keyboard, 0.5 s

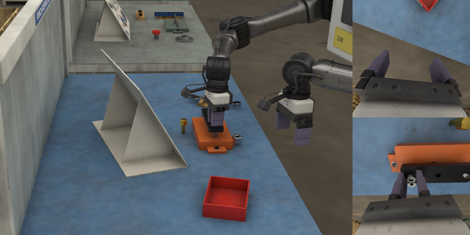R 141 698 1618, 0 100 0, -25 0 97, 25. L 316 596 1310, 0 100 0, -29 0 96, 94. Base. Camera 787, 1 39 92, 100 -2 0

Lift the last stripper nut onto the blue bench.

R> e62
